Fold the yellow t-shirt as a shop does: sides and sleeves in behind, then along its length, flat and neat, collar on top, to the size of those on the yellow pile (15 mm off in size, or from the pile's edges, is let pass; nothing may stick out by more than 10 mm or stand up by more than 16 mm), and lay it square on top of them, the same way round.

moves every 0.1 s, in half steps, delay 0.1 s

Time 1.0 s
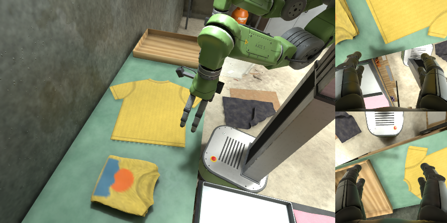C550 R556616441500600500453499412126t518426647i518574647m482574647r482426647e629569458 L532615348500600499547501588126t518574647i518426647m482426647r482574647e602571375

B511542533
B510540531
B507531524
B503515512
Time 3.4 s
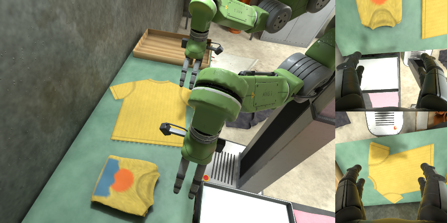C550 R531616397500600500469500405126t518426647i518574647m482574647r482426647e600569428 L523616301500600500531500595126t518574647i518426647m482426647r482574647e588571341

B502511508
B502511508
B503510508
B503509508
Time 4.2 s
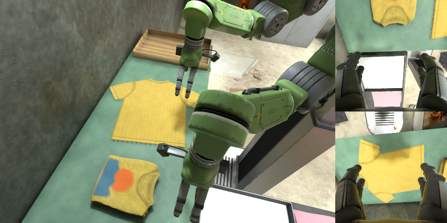C550 R526616386500600500473500404126t518426647i518574647m482574647r482426647e594569419 L523616290500600500527500596126t518574647i518426647m482426647r482574647e585571332

R504498501 B502507506
B501505505
B501505504
B501504503
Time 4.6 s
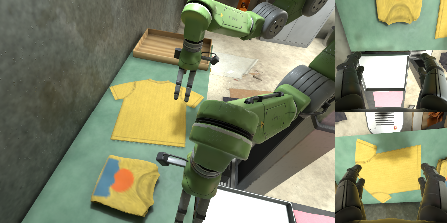C550 R524616382500600500475500403126t518426647i518574647m482574647r482426647e592569416 L523616286500600500525500597126t518574647i518426647m482426647r482574647e585571329

B501503502
B501502502
hold
hold
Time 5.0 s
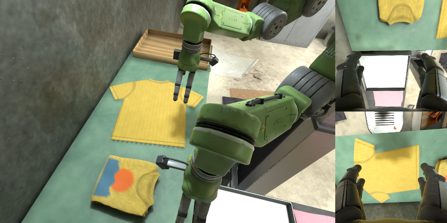C550 R524616380500600500475500403126t518426647i518574647m482574647r482426647e591569415 L523616284500600500525500597126t518574647i518426647m482426647r482574647e584571327

hold
hold
hold
hold
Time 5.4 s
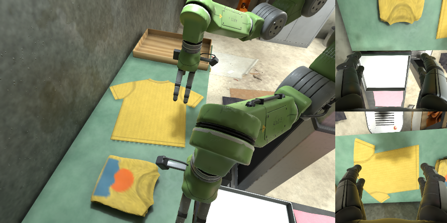C550 R524616380500600500475500403126t518426647i518574647m482574647r482426647e591569415 L523616284500600500525500597126t518574647i518426647m482426647r482574647e584571327

hold
hold
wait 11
E495499
E474496
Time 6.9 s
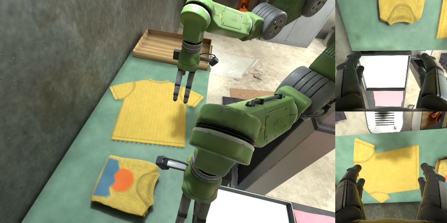C550 R524616380500600500475500403126t518426647i518574647m482574647r482426647e591569415 L523616284500600500525500597126t518574647i518426647m482426647r482574647e584571327

E442490
E408485
E386481
E382480
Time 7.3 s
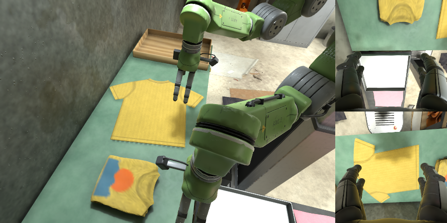C550 R524616380500600500475500403126t518426647i518574647m482574647r482426647e591569415 L523616284500600500525500597126t518574647i518426647m482426647r482574647e584571327

E398483
E431488
hold
hold
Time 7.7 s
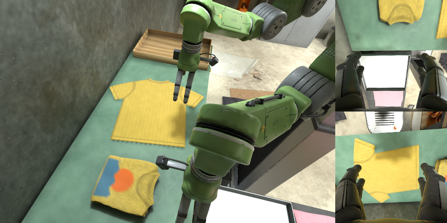C550 R523616380500600500475500403126t518426647i518574647m482574647r482426647e591569414 L523616284500600500525500597126t518574647i518426647m482426647r482574647e584571327

hold
hold
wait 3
Le498508498
hold
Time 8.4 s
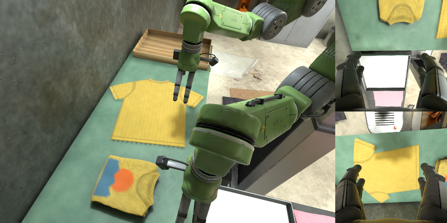C550 R524616380500600500475500403126t518426647i518574647m482574647r482426647e591569414 L523616284500600500525500597126t518574647i518426647m482426647r482574647e584571327

hold
Rt500503500i500497500m500497500r500503500 L502498504t500497500i500503500m500503500r500497500
R504500504500498500500t500508500i500492500m500492500r500508500 L502500506500502500500t500492500i500509500m500509500r500491500
R506500506500496500500t500512500i500488500m500488500r500512500 L503500510500506500500t500488500i500512500m500512500r500488500
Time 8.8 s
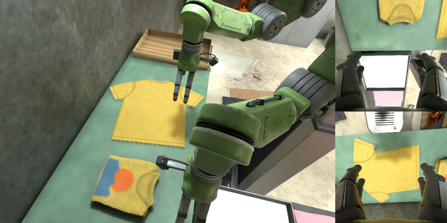C550 R523616380500600500475500403126t518427647i518573647m482573647r482427647e591569414 L523616284500600500525500597126t518573647i518427647m482427647r482573647e584572327

R507502508500492500500t500510500i500489500m500489500r500511500 L503500514500508500500t500490500i500511500m500511500r500489500
R509502509500490500500t500507500i500489500m500489500r500511500 L503502520500512500500t500493500i500511500m500511500r500489500
R511504511500488500500t500505500i500489500m500489500r500511500 L504504524500514500500t500494500i500511500m500511500r500489500
R513506513500486500500t500505500i500489500m500489500r500511500 L504506528500516500500t500495500i500511500m500511500r500489500
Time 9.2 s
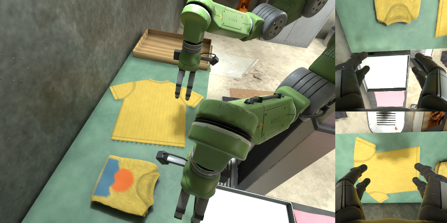C550 R524617381500600500480500402102t518440647i518558647m482558647r482442647e592569415 L523616287500600500530500595102t518560647i518442647m482442647r482558647e585573328

R513508515500484500500t500506500i500489500m500489500r500511500 L502506532500518502500t500494500i500511500m500511500r500489500
R502498502500500500500t500508500i500489500m500489500r500511500 L502498502500500500500t500493500i500511500m500511500r500489500
Rt500508500i500489500m500489500r500511500 Lt500492500i500511500m500511500r500489500
Rt500509500i500489500m500489500r500511500 Lt500491500i500512500m500512500r500488500
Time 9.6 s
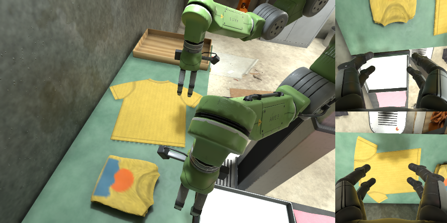C550 R525617382500600500483500401081t518448647i518545647m482545647r482455647e592569416 L523617288500600500533500594080t518552647i518455647m482455647r482545647e586573328

Rt500509500i500488500m500488500r500512500 Lt500491500i500512500m500512500r500488500
Rt500509500i500488500m500488500r500512500 Lt500491500i500512500m500512500r500488500
Rt500510500i500494500m500494500r500506500 Lt500490500i500506500m500506500r500494500
Rt500512499i500495499m500495499r500505499 Lt500488500i500505500m500505500r500495500
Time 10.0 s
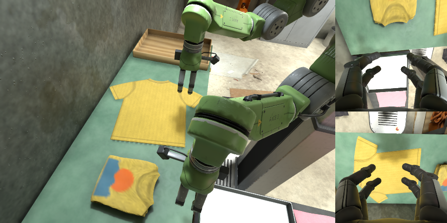C550 R525617382501600500483500401055t518460647i518531647m482531647r482469647e592569416 L523617288500600500533500594055t518540647i518470647m482470647r482530647e586573328

R502500500t500505499 Lt500488500
Rt500506499i500487497m500487497r500513497 Lt500496499i500509498m500509498r500491498
Rt500502500i500499500m500499500r500501500 Lt500490497i500518495m500518495r500482495
Rt500504501 Lt500496499i500503499m500503499r500497499
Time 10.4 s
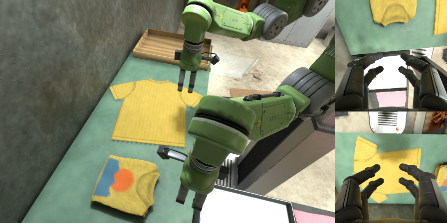C550 R525617382501600500483500401038t518470646i518524646m482524646r482476646e592570416 L523617288500600500533500594036t518527647i518476647m482476647r482524647e586573328

Lt500499501i500493502m500493502r500507502
Rt500502500 L502500502
R504500504500498500500 L502500504500502500500
Ri500501500m500501500r500499500 L498502504500504500500i500498500m500498500r500502500
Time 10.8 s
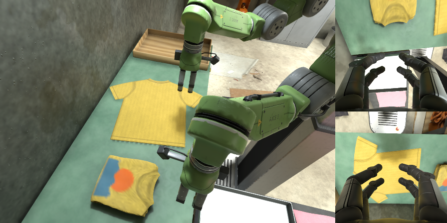C550 R525617382501600500483500401036t518474647i518525646m482525646r482475646e592570416 L523617288500600500533500594032t518524647i518477647m482477647r482523647e586573328

R504502506500496500500 L496502506
R502498502500500500500 L502498502500500500500
R502498500
hold
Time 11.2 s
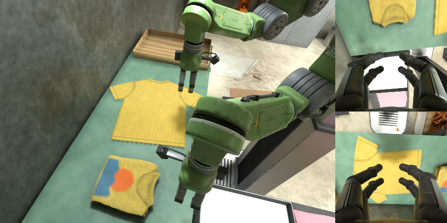C550 R525617382501600500485500401036t518474647i518526646m482526646r482474646e593570416 L522617288500600500535500594034t518525647i518475647m482475647r482525647e585573328

hold
R502498500 L506498500
hold
R504504506500496500500 L500506506500506500500
R502498502500500500500 L502498502500500500500
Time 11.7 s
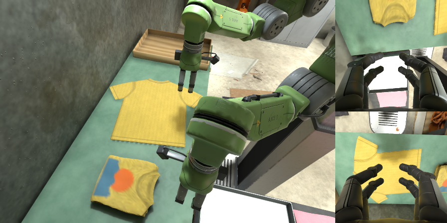C550 R525617382501600500484500401036t518474647i518526646m482526646r482474646e592570416 L523617288501600500534500594034t518525647i518475647m482475647r482525647e585573328

hold
hold
R502496498500502500500 L506494498500496500500
hold
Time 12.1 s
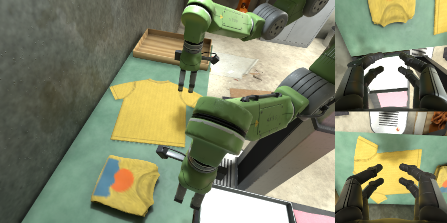C550 R525618383501600500485500401036t518474647i518526646m482526646r482474646e593570416 L522618289501600500536500593034t518525647i518475647m482475647r482525647e585573328

hold
R502500502 L502500500
R502500504 L500500500500502500500
R502502506500498500500 L494502496500504500500
